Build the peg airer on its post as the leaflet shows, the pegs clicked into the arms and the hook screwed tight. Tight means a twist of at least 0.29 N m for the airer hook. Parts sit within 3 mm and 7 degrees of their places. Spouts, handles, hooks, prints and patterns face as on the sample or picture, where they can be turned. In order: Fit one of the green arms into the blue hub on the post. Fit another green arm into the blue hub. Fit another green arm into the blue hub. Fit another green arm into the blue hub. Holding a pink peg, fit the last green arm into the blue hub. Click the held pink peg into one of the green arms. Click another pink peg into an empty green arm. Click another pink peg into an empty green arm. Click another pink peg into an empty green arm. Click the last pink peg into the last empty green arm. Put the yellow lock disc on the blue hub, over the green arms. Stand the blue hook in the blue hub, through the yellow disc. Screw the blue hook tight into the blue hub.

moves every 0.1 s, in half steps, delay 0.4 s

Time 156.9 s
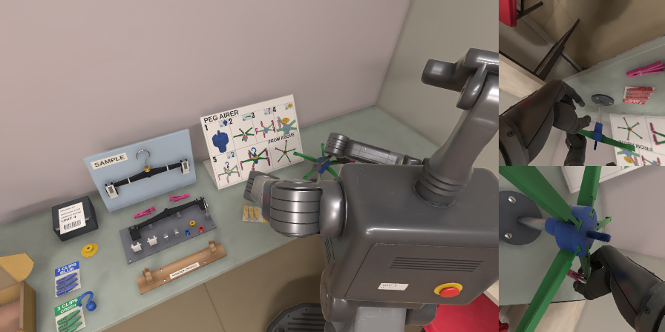C543 R605698466572570496483523596009t515529624i516561625m507545562r490543556l478542551e644655408 L581701424468517593445416497011t515472624i515435625m507456574r490460566l479461559e511665404

R476446493496496514500i500501500m500499507l500499505 L407472520480486475500e375432453
R480446483495492525500t500500501m500500506r500500503 L411474527480486475500
R480450475493490533500m500501504r500500502l500500503 L412476532480484475500
R475456460494490538500r500500502e533500496 L414478540482482476500
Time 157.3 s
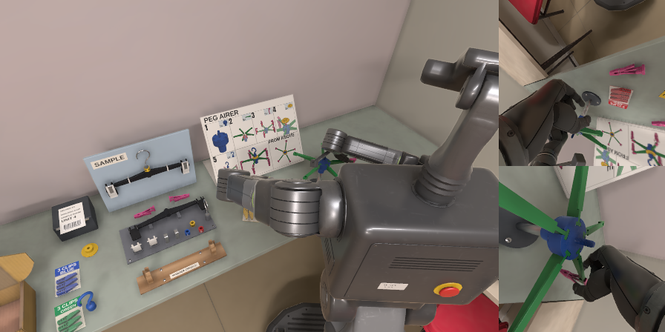C543 R601693466571570496483523596017t514524624i515568625m507544565r490541558l479540553e641653410 L564694426467540586430429506011t515472624i515435625m507456574r490460566l479461559e490659400

R468466447495490536500m499501502r500500502l501500502e536494498 L419480548485482475500
R455478434495490536500r500500502e537484503 L426480556485480475500
R448492426496492535500r500500502e534480506 L435480564485478475500
R442508420497494533500e526484503 L447480571486474476500
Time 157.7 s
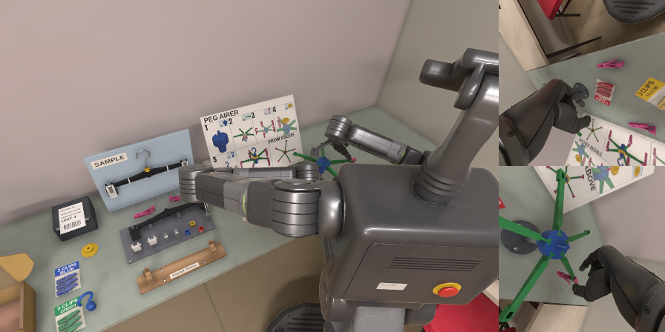C543 R595683464560580497475523594017t515524624i515569625m507543572r490540563l478539558e643651411 L546690430468557576417444507011t515472624i515435625m507456574r490460566l479461559e467645389

R438516415498494531500e510504494 L460480576489472475500
R435526416497494529500e492530486 L476484577491472476500
R434532418498496527500e483546478 L488484576491470479500
R432540421499496525500 L501486570493468480500
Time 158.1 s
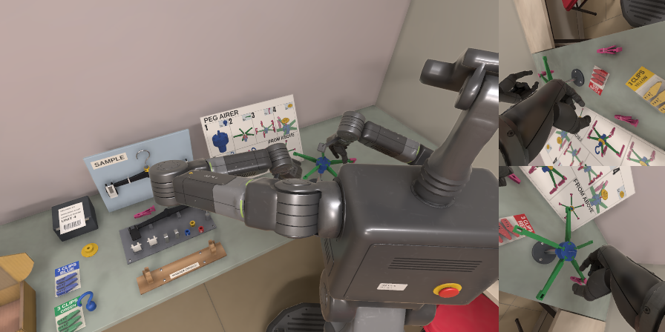C543 R586679452540592497463518591017t515524625i515569625m506544574r490540565l479539560e650649411 L531687440470570565408460501011t515472624i515435625m507456574r490460566l479461559e455633378

R431544423502496524500 L508484562496466484500
R435552428502496524500 L512490544498470487500
R440556433502498524500 L511490529501478491500
R454556448503498518500 L507496511500486496500
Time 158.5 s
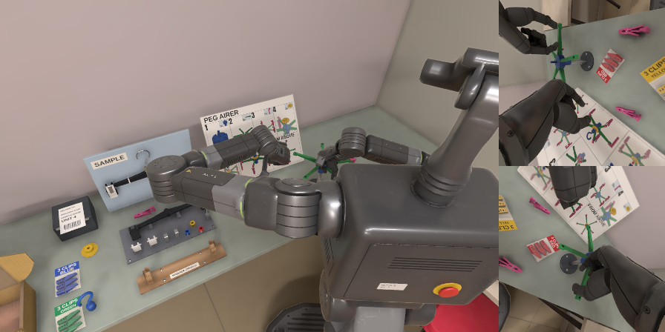C543 R575683438523597497458513590017t515524625i515569625m506544574r490540566l479539560e650653409 L525685453471578555404473487011t515472624i515435625m507456574r490460566l479461559e456631380

R468550463503500511500
R485532482
R495514493
hold
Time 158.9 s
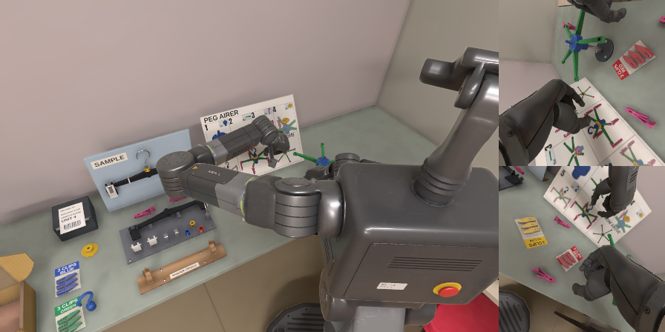C543 R559694422505600498454504589017t515524625i515569625m506544574r490540566l479539560e646664402 L525683465469584545407484466011t515472624i515435625m507456574r490460566l479461559e460634386

hold
hold
hold
L503496499
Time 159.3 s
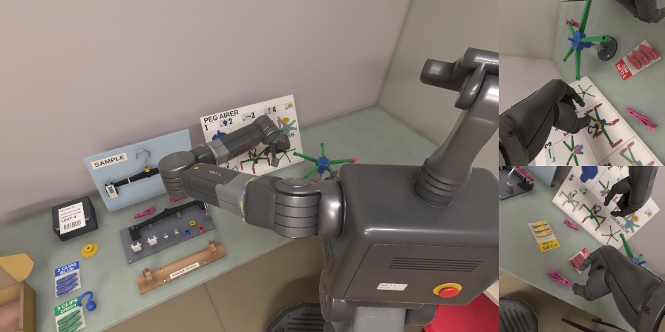C543 R554701417500600499454501589017t515524625i515569625m506544574r490540566l479539560e644669398 L526683465468584544408484464011t515472624i515435625m507456574r490460566l479461559e460634386

R504498498
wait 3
L503496499500494496500t500503500i500497500
L501494498500488488500t500506500i500493500
L499494497499480481500t500506500
L495494497497474477500
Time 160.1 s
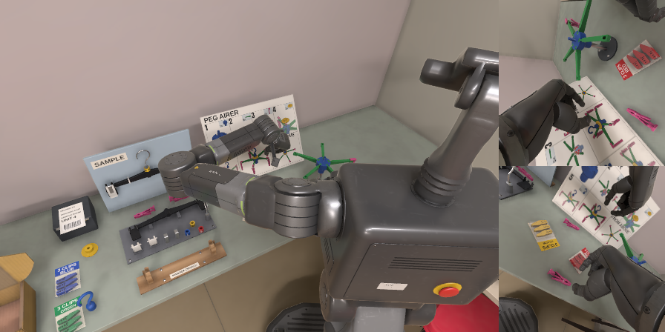C543 R555702417500600499454501589017t515524625i515569625m506544574r490540566l479539560e645669398 L526682465468584544408484464011t515472624i515435625m507456574r490460566l479461559e461634386

L493498496496470475500i500499500
L493500496497470473500
L492506493497470473500
L490508494497470473500
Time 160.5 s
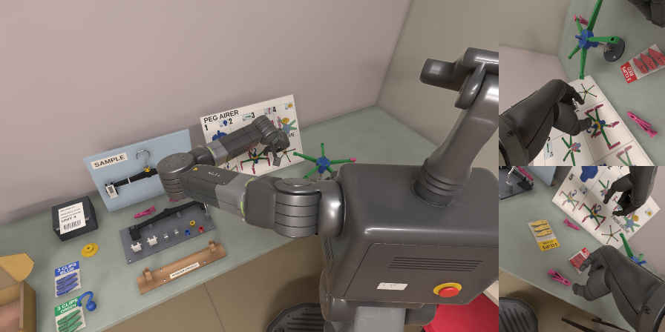C543 R555702417500600499454501589017t515524625i515569625m506544574r490540566l479539560e645669398 L526682465471586542410490457019t515477624i515429625m507456574r490460566l479461559e460635385

L486512492496470475500
L484512491498470476500
L484516491499470474500
L484518491497470473500
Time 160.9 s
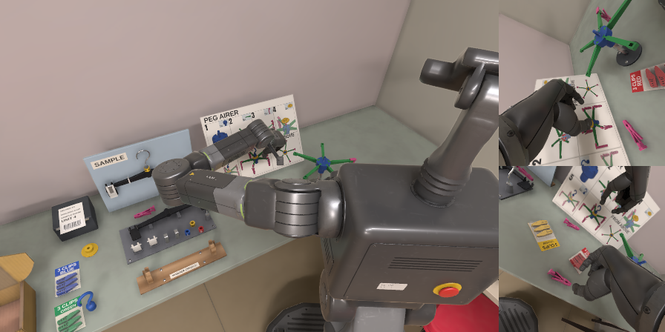C543 R555702417500600499454501589017t515524625i515569625m506544574r490540566l479539560e645669398 L524683464480592534422506438021t515478624i515428625m507456574r490460566l479461559e458636381

L483520490497472473500
L481520489496472475500
L481524489496470475500
L481526489496470475500
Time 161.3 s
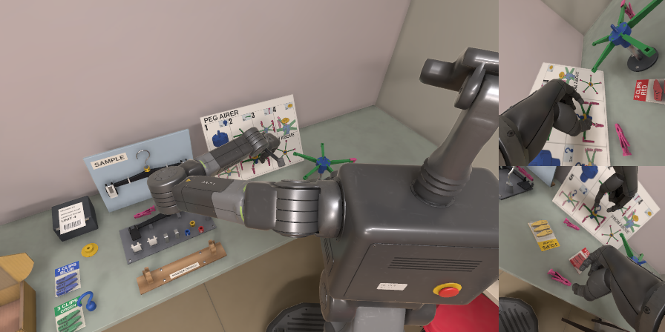C543 R555702417500600499454501589017t515524625i515569625m506544574r490540566l479539560e645669398 L521686463490595530438518423021t515478624i515428625m507456574r490460566l479461559e456638376

L481526489499470474500
L479528488497470473500
L479528488496470475500e493508473
L479528488496470475500
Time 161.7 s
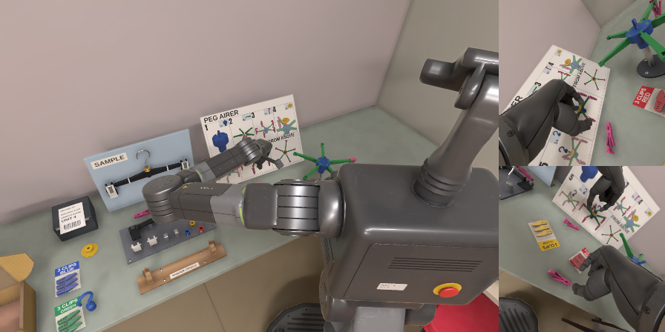C543 R555702417500600499454501589017t515524625i515569625m506544574r490540566l479539560e645669398 L518691461502596527459525413021t515478624i515428625m507456574r490460566l479461559e454639370

L478528490496470475500
L479530488497470473500
L481530489497470473500
L482530487497470473500
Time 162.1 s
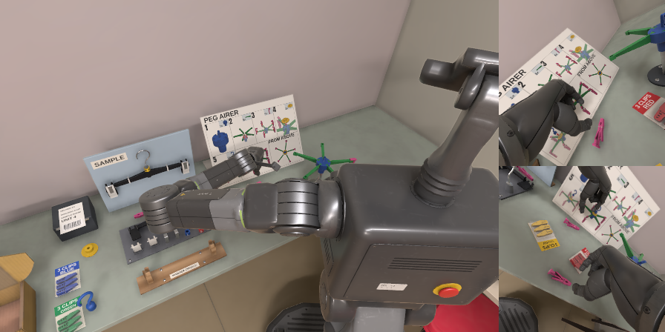C543 R555702417500600499454501589017t515524625i515569625m506544574r490540566l479539560e645669398 L514697459514595527482529406021t515478624i515428625m507456574r490460566l479461559e453642364

L483528490496470475500
L484528491496470475500
L486526492496470475500
L486526492497470473500
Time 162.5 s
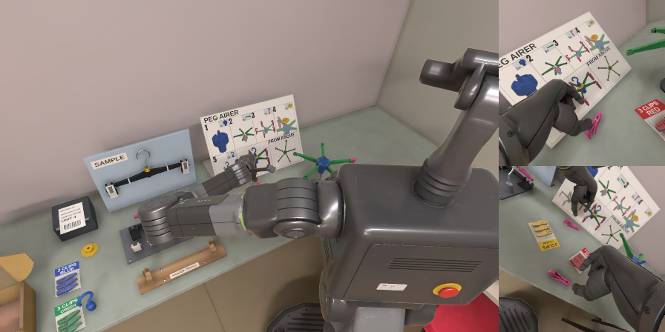C543 R555701417500600499454501589017t515524625i515569625m506544574r490540566l479539560e645669398 L510703456526592529506528404021t515478624i515428625m507456574r490460566l479461559e453645359

L486524492497470473500
L489522491498470476500
L491520492496470475500e519532476
L492520493496470475500e519532479
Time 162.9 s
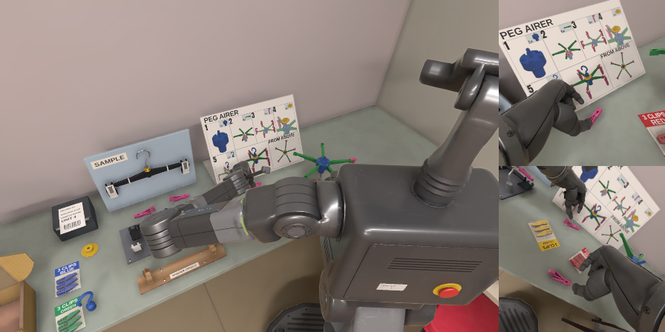C543 R555701417500600499454501589017t515524625i515569625m506544574r490540566l479539560e645669398 L507708455536587533530523407021t515478624i515428625m507456574r490460566l479461559e455651354

L495516497496470475500e521532480
L498514496496470475500e525536480
L500508500499474478500e523530484
L501506498498480483500e519524488
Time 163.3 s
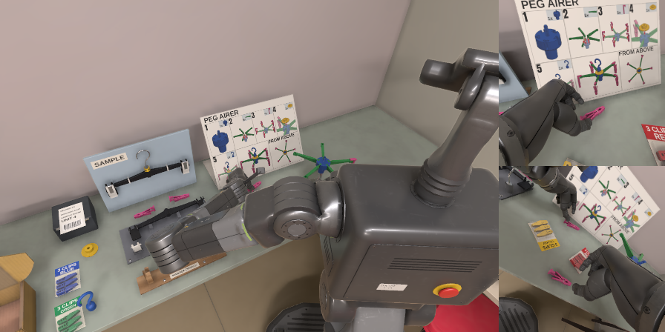C543 R555701417500600499454501589017t515524625i515569625m506544574r490540566l479539560e645669398 L505713454544581540552514415021t515478624i515428625m507456574r490460566l479461559e458658348

L502502501
L503500499499496497500
R502498501 L502498501500498500500
hold
